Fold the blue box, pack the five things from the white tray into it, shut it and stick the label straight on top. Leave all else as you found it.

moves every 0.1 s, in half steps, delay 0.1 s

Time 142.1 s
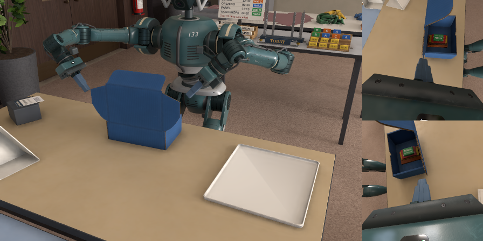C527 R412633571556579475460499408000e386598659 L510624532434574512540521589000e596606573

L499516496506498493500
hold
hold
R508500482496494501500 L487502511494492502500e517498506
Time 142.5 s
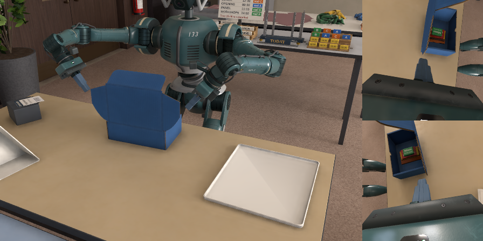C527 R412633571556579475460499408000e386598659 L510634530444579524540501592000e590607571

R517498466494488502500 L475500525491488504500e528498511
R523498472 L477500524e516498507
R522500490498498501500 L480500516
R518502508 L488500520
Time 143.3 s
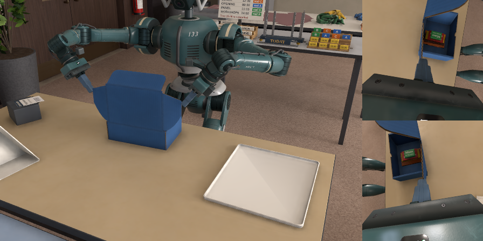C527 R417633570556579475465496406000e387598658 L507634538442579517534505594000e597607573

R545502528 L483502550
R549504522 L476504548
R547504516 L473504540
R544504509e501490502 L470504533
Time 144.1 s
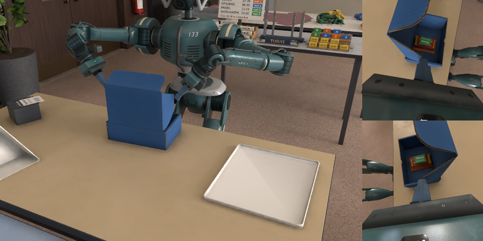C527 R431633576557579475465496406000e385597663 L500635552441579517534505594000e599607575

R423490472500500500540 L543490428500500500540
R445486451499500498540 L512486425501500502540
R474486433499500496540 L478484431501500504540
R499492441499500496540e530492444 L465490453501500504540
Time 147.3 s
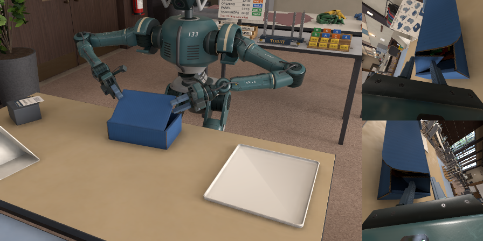C527 R443649582553532422483413453040e380614690 L495650564409532474517587546040e618625592

L518500491
L539500485
L553494482499500498500
L550484481503498497461
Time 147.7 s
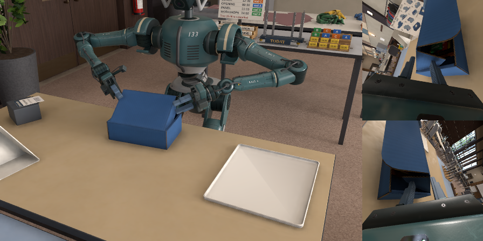C527 R443649582553532422483414453040e380614690 L499650563409532474517587546039e621622594

L520456475517492483500
L484430476535486467500
L452430482544486459500
L438450483544484459500e397470400
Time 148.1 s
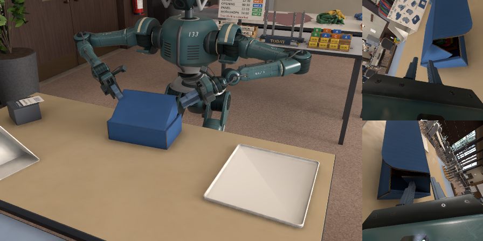C527 R443649582553533422483414452040e380614690 L503642558415546474525578558021e622612593

L422486487544484459500e372466397
L415524492544482457500
L412546493546482457500
L412552495544484457500
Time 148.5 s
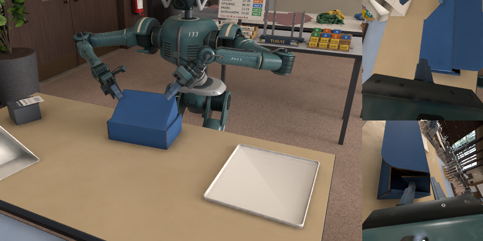C527 R443649582553533422483414452040e380614690 L488638555437576486536545582000e596606573

L416554498544484459500
L421552500541484461500
L451540506525490475500
R498500501 L485526510
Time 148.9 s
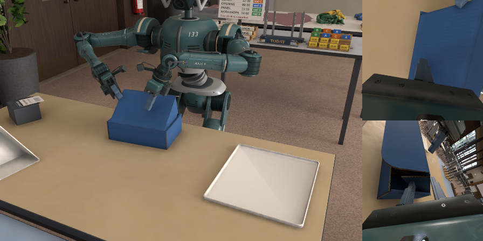C527 R443649582553533422483414452040e380614690 L470648555465593508533505594000e563605566

R485500506 L505516507
R466500513 L504512505
R451496517
R450488519500500500461 L501504502
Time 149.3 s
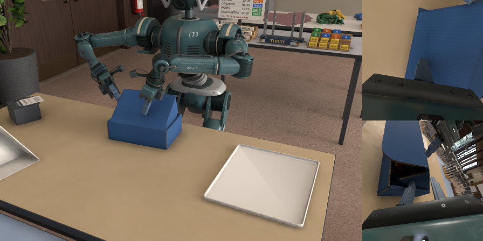C527 R440649583553533422483414452039e381616693 L469653557468594510532501595000e560606566

R470476518507502502500
R499466515516504502500
R518458512521508505500
R520460514523508504500
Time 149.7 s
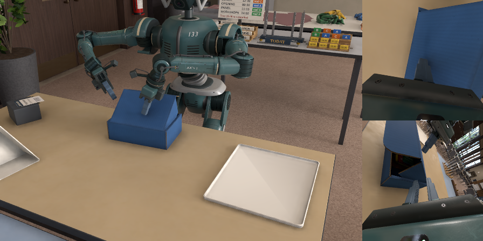C527 R434644587552537423483416448016e381613699 L469653557468594510532501595000e560606566

R518460514523508504500 L501504502
R531460520529510504500
R560456535541514506500 L501506502
R583466543552518508500e500456410
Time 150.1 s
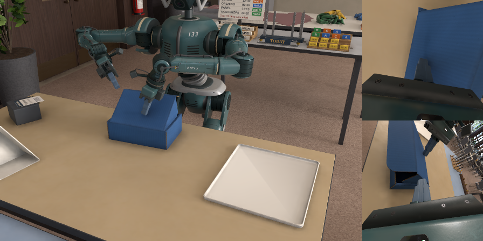C527 R439636591546553428482427434000e380609697 L469653557468594510532501595000e560607566

R597500540557522510500e511448367 L501508502
R606534530562522510500e529452335
R607558517564520510500e553460321 L501506502
R595558506555518509500e564468344
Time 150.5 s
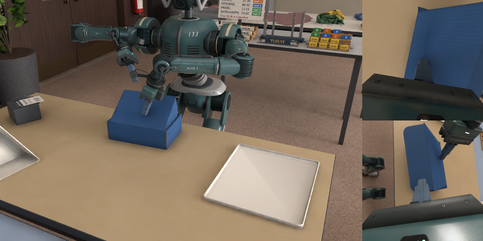C527 R459635599533581451475457413000e382599671 L469653557468594510532501595000e560607566

R555536504532510505500e545488412
R519510504e517500472
hold
R500500500500500500500
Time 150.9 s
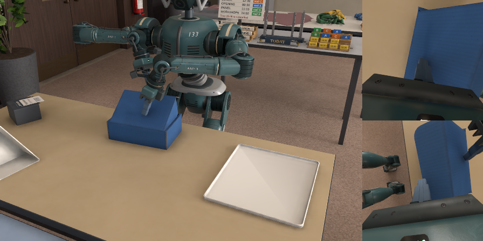C527 R472643600526592471468479407000e391596650 L469653557468594510532501595000e560607566

hold
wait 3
R499500498
hold
R499500498
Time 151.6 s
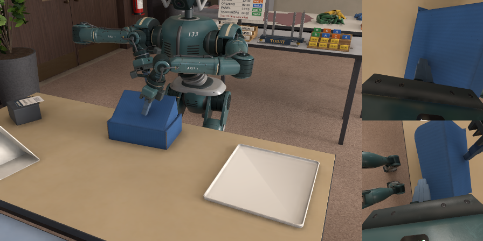C527 R472643600526592471468479407000e391596650 L469653557468594510532501595000e560607566

hold
hold
R501518491500502500500 L501506502
R500534483
R498540479500502500500
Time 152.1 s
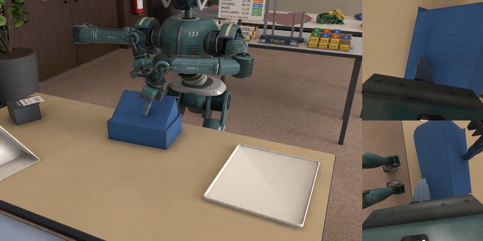C527 R472644599526592471468479408000e391596650 L469653557468594510532501595000e560607566

R495538481 L501506502
R493534477 L501506502
R490530474
R489524472
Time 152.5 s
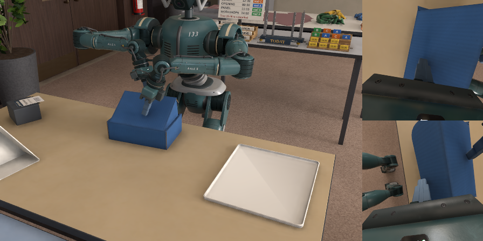C527 R471651595525592471467480408000e392601648 L469654558468594510532501595000e560607566

R489522470 L501506502
R487518466
R488512468
R494506483 L501506502
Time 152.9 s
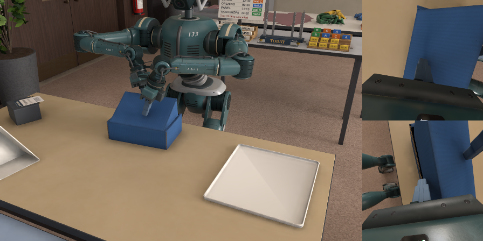C527 R468657588526592471467480408000e392604646 L469654558468594510532501595000e560607566

R500502500e500496500 L501510504
R503504507e499494503 L500514506
R504504509 L500518506e504502500
R509496522 L500518506
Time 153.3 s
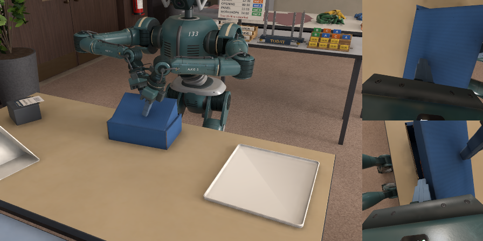C527 R468658587525592471467480408000e393604646 L469655558467594509532502595000e561608566

R507482534498500501526 L500518506
R480464531497500503500 L502522506
R448448522497502508500 L501524504
R428444515497502510500 L501522502
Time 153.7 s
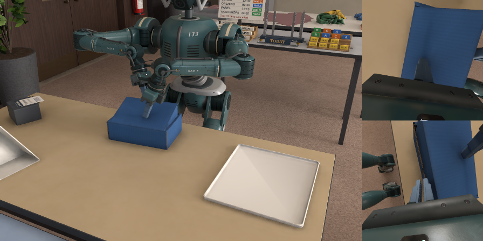C527 R468655593524592470467478408011e391602649 L469657559468594510532501595000e561608566

R423452510498502511500 L501524502
R417464506496502512500 L500522500
R411474502496502512500 L500520500
R408482499498504511500 L499516498
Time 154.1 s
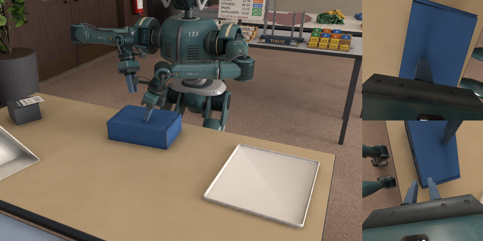C527 R454645595517593467467474409026e385597662 L470660559468594510532501595000e561610566

R407486497498504511500 L499516498
R407486497495502510500e489500554
R413488497495502510500e491500549 L499510498
R445494497498502507500e496498527 L499486498
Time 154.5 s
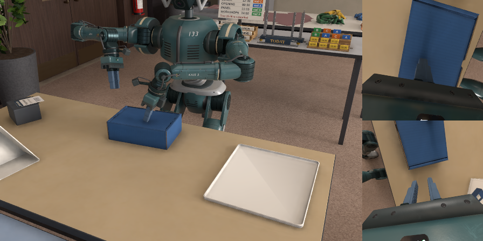C527 R432640596508593464468468411026e382598674 L470661559467594510532501595000e562610566

R482498498 L500462500
L500462500
L500482500
hold
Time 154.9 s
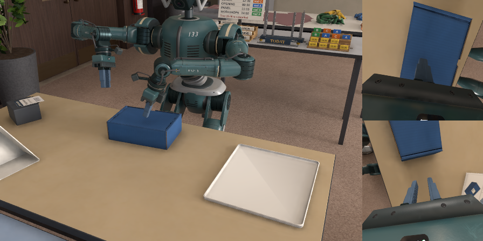C527 R425639595505593463469466411026e381598678 L470656560468594510532501595000e561608566

hold
hold
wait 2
L501500497
hold
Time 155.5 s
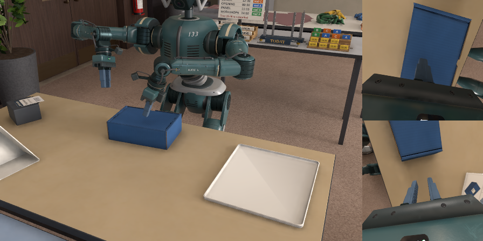C527 R425639595505593463468466411026e381598678 L469656559468594510532501595000e561608566

hold
hold
R445506519487512511500 L517498489487500505500
R391512540474524523500 L537496479473500508500
R368512553470530529500 L545494476468500510500e566486505
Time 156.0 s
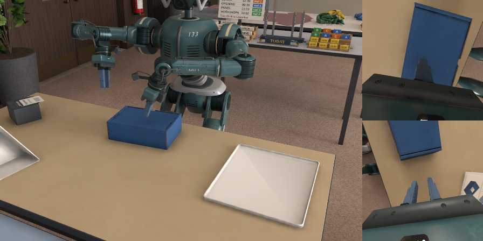C527 R421640596501592460467462413026e381599682 L471656558466594507532505595000e563607566

R372510551472528528500 L542494475468500510500
R371512550472528528500 L543496473468500510500
R369514550470530529500 L541496478469500510500
R372512551470530529500 L525498488481500505500
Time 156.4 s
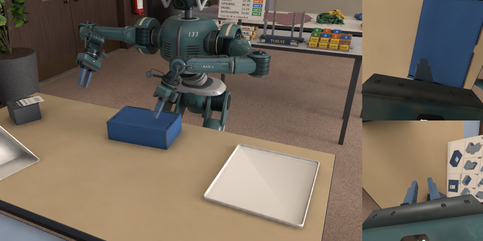C527 R393643608473578444461438432026e383605709 L480655552459590484531530590000e578606567

R371512550472528528500 L509500495
R373520549472528528500e531512565 Le499500498
R377532547470530529500
R401554538472528528500
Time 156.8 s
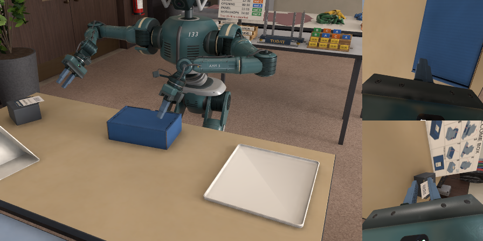C527 R369645617449560438463420453026e390608727 L483654551457587477530538588000e582606568

R426576526475524525500
R456566513481516518500
R481534505488508509500
hold
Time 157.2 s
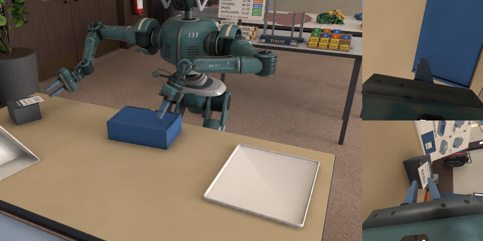C527 R349659625428536441472407477026e390609726 L483654551457587477530538588000e582606568

hold
hold
R487504494
R474506489
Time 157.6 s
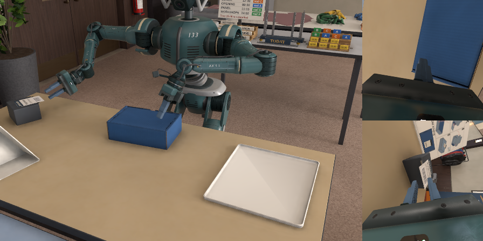C527 R349660625427534441473406479026e389609725 L483654551457587477530538588000e582606568

R469508482
R472506478
R481504484
R491502493501500502474
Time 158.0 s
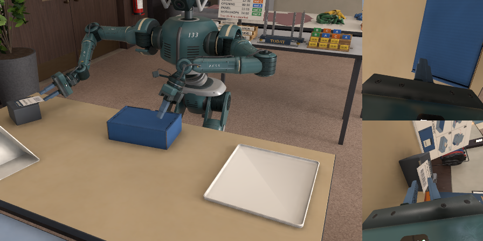C527 R343662622427534441473406479026e387610721 L483654551457587477530538588000e582606568

R497500499
hold
hold
hold
